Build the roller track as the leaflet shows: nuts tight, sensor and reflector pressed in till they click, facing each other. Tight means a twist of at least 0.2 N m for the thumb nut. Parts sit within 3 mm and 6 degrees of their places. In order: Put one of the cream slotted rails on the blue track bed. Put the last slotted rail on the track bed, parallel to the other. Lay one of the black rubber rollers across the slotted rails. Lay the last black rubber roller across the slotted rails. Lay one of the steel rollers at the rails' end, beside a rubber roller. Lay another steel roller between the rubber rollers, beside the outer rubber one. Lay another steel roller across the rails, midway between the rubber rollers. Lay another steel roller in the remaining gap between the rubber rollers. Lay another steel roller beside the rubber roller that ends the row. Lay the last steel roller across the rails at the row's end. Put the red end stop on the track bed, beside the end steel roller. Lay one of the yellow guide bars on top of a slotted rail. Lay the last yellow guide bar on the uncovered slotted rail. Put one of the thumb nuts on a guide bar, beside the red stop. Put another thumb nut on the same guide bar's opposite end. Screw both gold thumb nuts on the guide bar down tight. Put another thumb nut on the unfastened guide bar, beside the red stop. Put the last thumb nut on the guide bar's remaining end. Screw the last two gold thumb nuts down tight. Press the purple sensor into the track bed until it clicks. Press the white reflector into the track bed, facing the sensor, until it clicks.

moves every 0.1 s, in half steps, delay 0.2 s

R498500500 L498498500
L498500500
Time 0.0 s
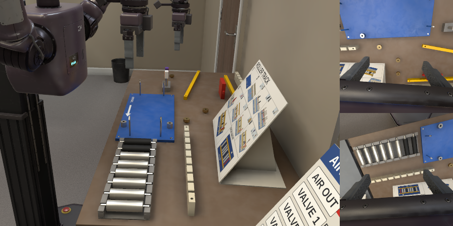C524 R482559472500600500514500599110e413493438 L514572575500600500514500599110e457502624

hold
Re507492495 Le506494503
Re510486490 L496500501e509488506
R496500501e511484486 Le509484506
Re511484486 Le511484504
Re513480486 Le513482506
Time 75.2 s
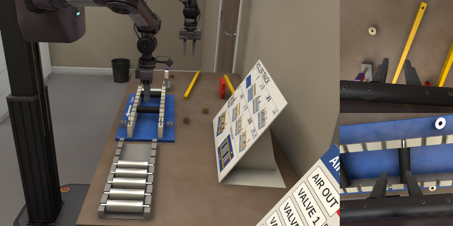C524 R484622553500600500499500400037e468518490 L532607679500600500600500499032e461511683

R493506395
R493504395e437508423
R493504393e430518426
R493506393e427516434
R495506393e425520442
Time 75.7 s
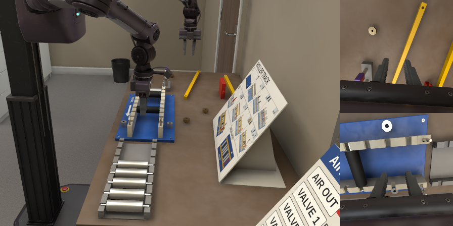C524 R483624524499600500499500400037e450518468 L532607679500600500600500499032e460512683

R495506395
R493506393
R493504395
R495504395
R495504395
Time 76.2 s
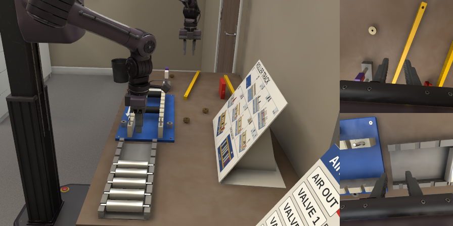C524 R481626494499600500499500400037e429522455 L532607679500600500600500499032e461512683

R495504395
R494504399
R494504420
R496502444
R497500473
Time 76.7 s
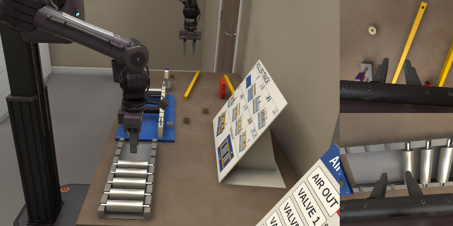C524 R480627467499600500499500400037e417523451 L532607678500600500600500499032e461512683

R497498493
hold
hold
hold
R498498502500500498500
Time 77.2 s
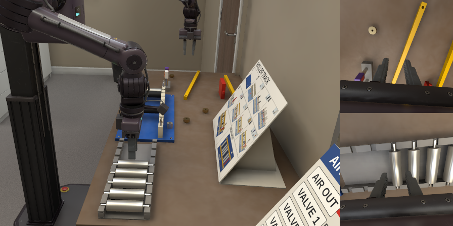C524 R480628464499600500499500400037e416524451 L532607679500600500600500499032e461512683

R498506500
R498522500
R498532500
R498534500
R498534500
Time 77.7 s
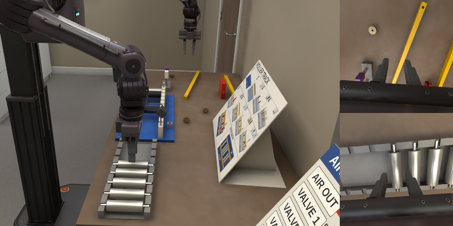C524 R480632463500600500499500400037e417524451 L531607679500600500600500499032e461512683

R498530502
R498520502e515510505
R498508502e506510503
hold
hold
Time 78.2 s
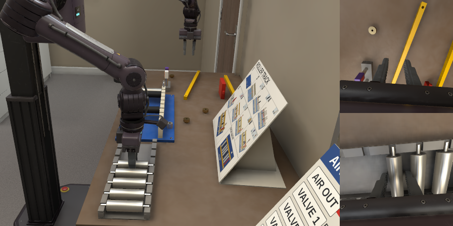C524 R480639463500600500499500400037e420526452 L532607678500600500600500499032e461512683

R498498500500500500463
hold
hold
hold
hold
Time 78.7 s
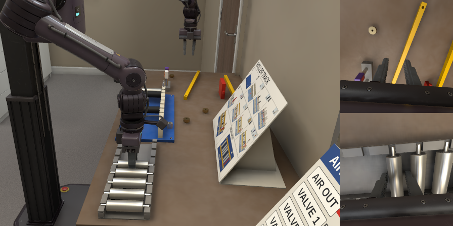C524 R480639463500600501499501400028e420526452 L532607679500600500600500499032e461512683

hold
hold
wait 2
R498470500
R499442506
R500428533
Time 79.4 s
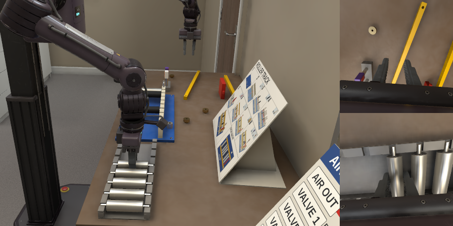C524 R480638463500600500499500400027e419526451 L532607679500600500600500499032e461512683

R499428561
R502444588
R503466604
R505476609
R504478611e565490520 Le505502493
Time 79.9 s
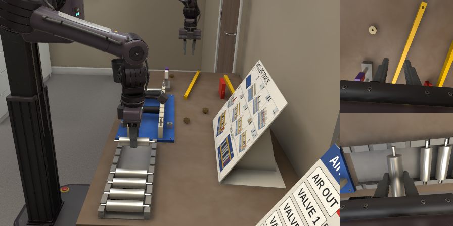C524 R481622478500600500499500400027e419524451 L531606678500600500600500499032e461512683

R503478608e571488525
R503476608e573490532
R500482610e580492539
R503490608e583494548
R502500610
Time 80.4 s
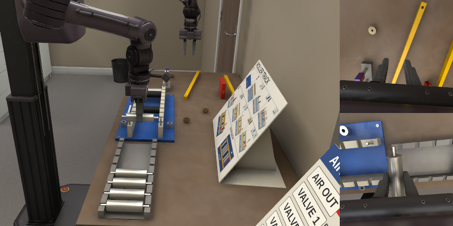C524 R482616508500600500499500400027e437522459 L532607679500600500600500499032e461511683

R502506610
R503510608
R505510607
R503512608e573500591
R503512608e567492600
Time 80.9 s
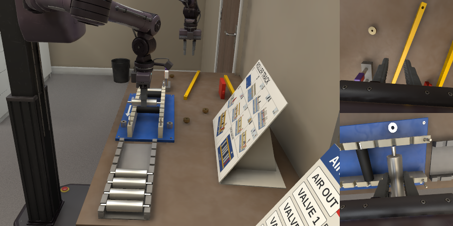C524 R484618538500600500499500400027e460524477 L532607679500600500600500499032e461511683

R503510606e557502602
R503510608e546512604
R503512606e534516602
R502512600
R500516579
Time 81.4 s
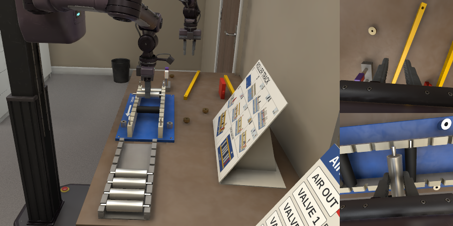C524 R485622569500600500499500400027e474525505 L532607679500600500600500499032e460511683

R500516553
R500510524
R499502504
hold
hold
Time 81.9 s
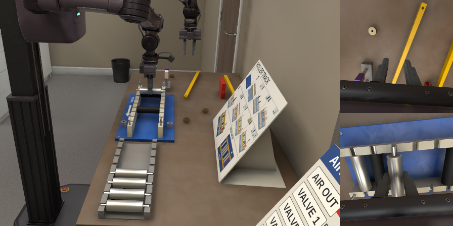C524 R486625585500600500499500400027e476528518 L532607679500600500600500499032e460511683

R498502498
R498506498
R498508498
R496510497
R496514497
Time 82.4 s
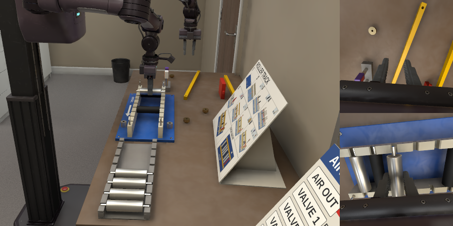C524 R486627585500600500499500400027e476529518 L532607679500600500600500499032e460511683

R498520498500500500500
R498522498
R498520498
R496512497
hold
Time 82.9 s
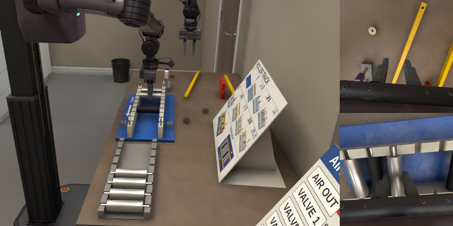C524 R486632585500600500499500400027e476532519 L532607679500600500600500499032e460511683

hold
R498498498500500500510
R498498498500500500506
hold
hold
hold
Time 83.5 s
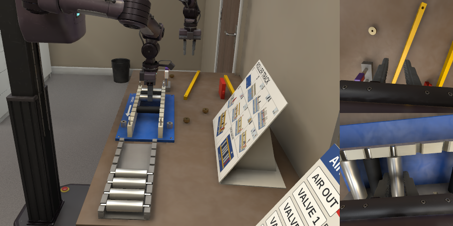C524 R486633585500600500499500400036e476533519 L532607679500600500600500499032e460511683

hold
hold
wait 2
R498472498
R497444493500500500504
R496438465
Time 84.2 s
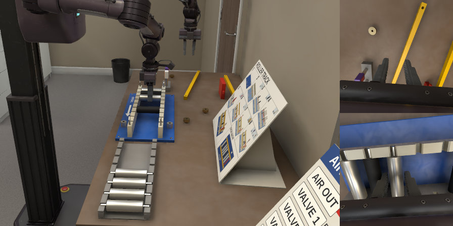C524 R486631585500600500499500400033e476531518 L532607679500600500600500499032e461511683

R494446434
R494470409
R493494395e476484410
R494506389e470490411
R494506391e462490410
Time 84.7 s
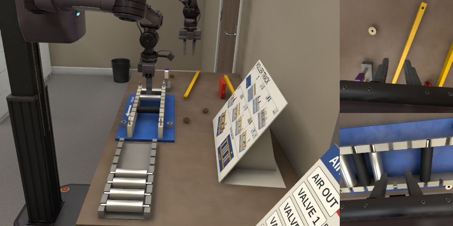C524 R485620566500600500499500400037e472524499 L532607679500600500600500499032e461511683

R493506393
R493506393
R493506393
R494506391
R494506391
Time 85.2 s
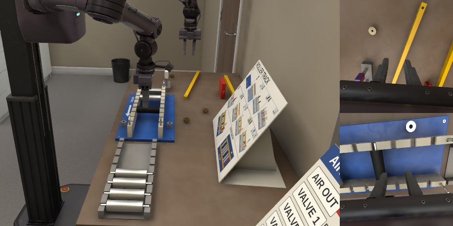C524 R484622537500600500499500400037e458522475 L532607679500600500600500499032e460511683

R494506391
R494506391e430494449
R493506393e435496458
R493506393e434498463
R493508393
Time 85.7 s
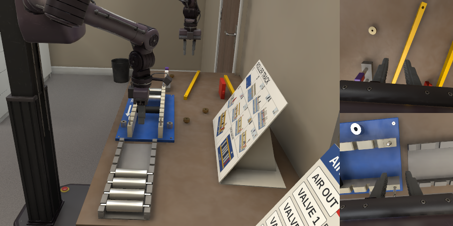C524 R483624507500600500499500400037e437522458 L532607679500600500600500499032e461511683

R495506393
R493504395
R493504395
R495504393
R495506395
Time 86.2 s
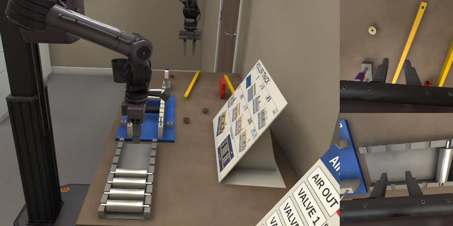C524 R481626477499600500499500400037e420523452 L532607679500600500600500499032e461512683

R494506399
R493504417
R494502442
R497498471
hold
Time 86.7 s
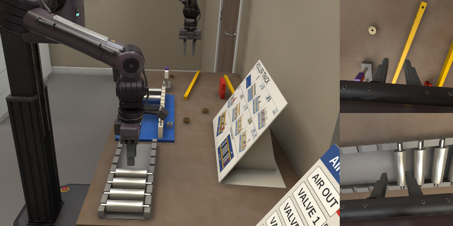C524 R480628453499600500499500400037e414524450 L532607678500600500600500499032e461512683

hold
hold
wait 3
R497498504
hold
hold
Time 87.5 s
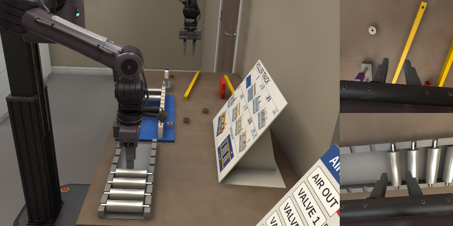C524 R480628452499600500499500400037e414524450 L532607678500600500600500499032e461512683

hold
R499514504
R499530506
R497534504
R498534502500500498500
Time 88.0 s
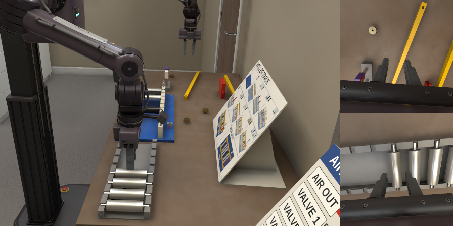C524 R480631453499600500499500400037e416525451 L531607678500600500600500499032e461512683

R498532502
R498526502
R498514502
hold
hold
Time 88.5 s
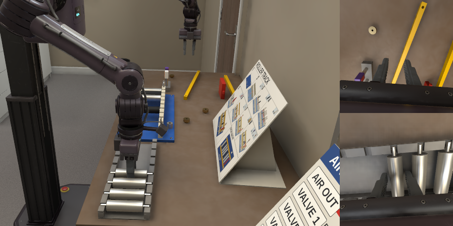C524 R480639453500600500499500400037e419526451 L532607678500600500600500499032e461512683

R498496502500500500463
hold
hold
hold
hold
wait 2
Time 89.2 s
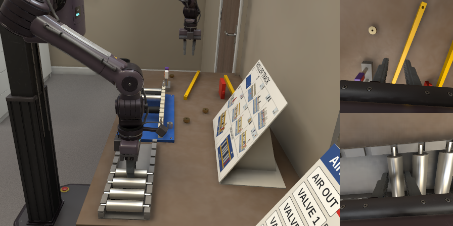C524 R480639453500600500499500400027e419526451 L532607678500600500600500499032e461512683

hold
R498470500
R499442506
R500428533
R499432563
R502450590
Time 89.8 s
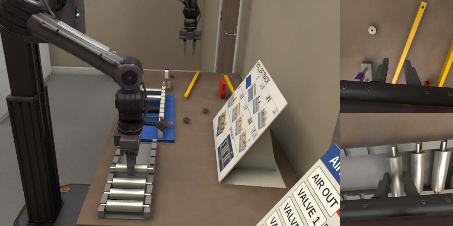C524 R480631454500600500499500400027e414525450 L532607678500600500600500499032e461512683

R503470604
R504478611
R504480611e552488514 Le505500493
R502480610
R503480608
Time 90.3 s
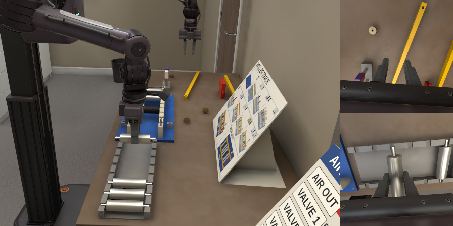C524 R482621480500600500499500400027e421523452 L532607679500600500600500499032e461511683

R501482608
R503482608
R502486610e582492543
R502494610e588490555
R504502611 Le507508493
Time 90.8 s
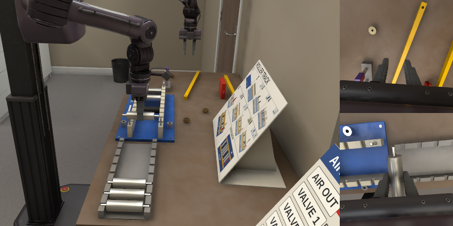C524 R483616510500600500499500400027e439521460 L532607679500600500600500499032e461511683

R502510610
R503514608e579510580
R505512607
R503514606
R501516608
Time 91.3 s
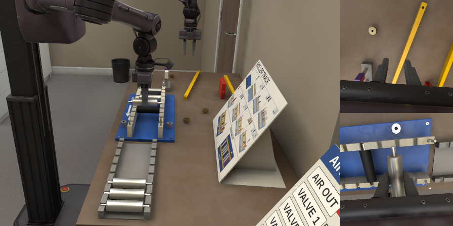C524 R485618541500600500499500400027e461522479 L532607679500600500600500499032e461512683

R503514606
R502516602
R502518580
R500518553
R500510524
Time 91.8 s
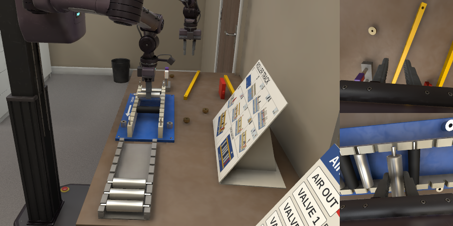C524 R486623570499600500499500400027e473528504 L532607679500600500600500499032e460512683

hold
hold
hold
hold
hold
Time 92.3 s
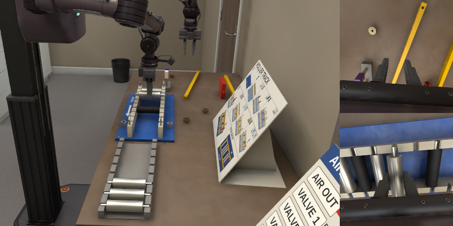C524 R486625575500600500499500400027e474530507 L532607679500600500600500499032e460511683

hold
R499498496
hold
hold
hold
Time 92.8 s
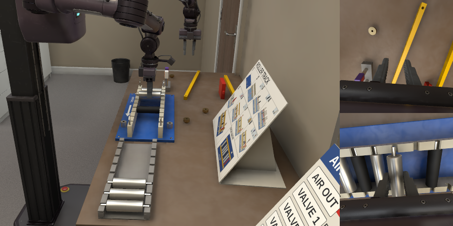C524 R486625575500600500499500400027e474530507 L532607679500600500600500499032e460512683

hold
R498502498
R498506498500502500500
R496508497
R496510497500500500500
R498516500e502504511
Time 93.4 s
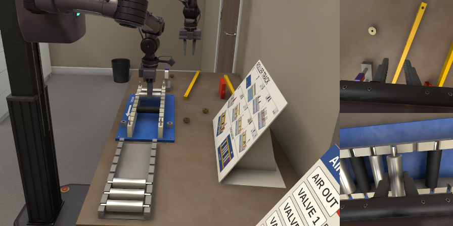C524 R487626575500600500498500400027e474530507 L532607679500600500600500499032e460512683

R498520500
R496522497
R496520497
R498512498
R498502498
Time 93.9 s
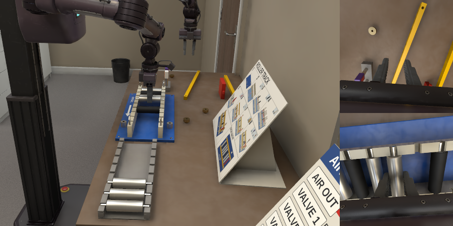C524 R486632575500600500499500400027e474533509 L532607679500600500600500499032e460512683

hold
hold
R498498498500500500510
R498498498500500500506
hold
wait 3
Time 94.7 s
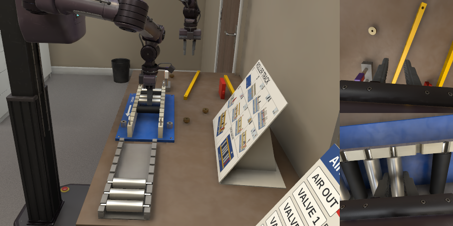C524 R486633575500600500499500400036e474533509 L532607679500600500600500499032e460512683

hold
hold
R498472498
R498446491500500500504
R496438465e494462464
R494446434e488442443
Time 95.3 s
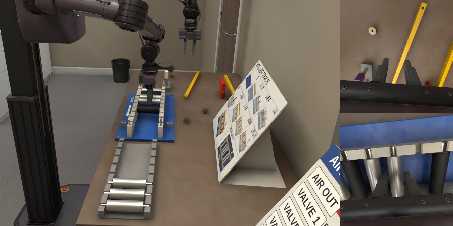C524 R487629575500600500499500400033e474530507 L532607679500600500600500499032e460512683

R494470409e476450429
R493494395
R492506391
R494508391
R493506393
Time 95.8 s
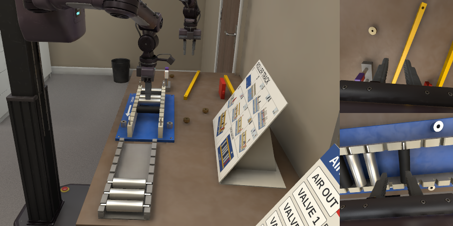C524 R485621553500600500499500400037e466521486 L532607679500600500600500499032e461511683

R492506391
R494506391
R494506391
R494504391
R493506393
